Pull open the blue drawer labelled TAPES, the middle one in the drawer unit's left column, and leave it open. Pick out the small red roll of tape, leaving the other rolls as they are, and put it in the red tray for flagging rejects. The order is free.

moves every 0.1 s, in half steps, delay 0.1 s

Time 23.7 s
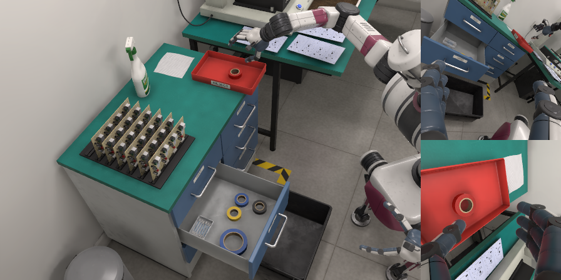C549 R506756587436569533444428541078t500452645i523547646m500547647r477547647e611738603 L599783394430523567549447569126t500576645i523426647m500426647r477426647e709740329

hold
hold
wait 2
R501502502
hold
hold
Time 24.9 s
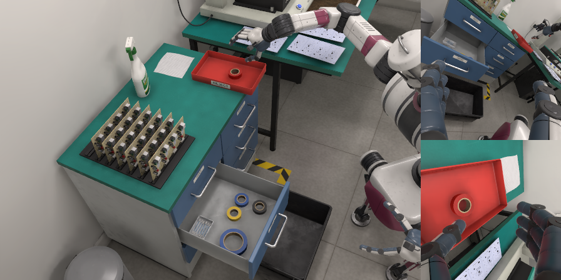C549 R506756587434567534446426541078t500452645i523547646m500547647r477547647e612738603 L600783394430523567549447569126t500576645i523426647m500426647r477426647e709740329

hold
hold
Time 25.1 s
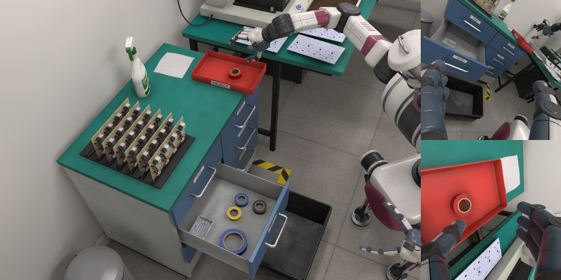C549 R506756587434567534446426541078t500452645i523547646m500547647r477547647e612738603 L600783394430523567549447569126t500576645i523426647m500426647r477426647e709740329

done
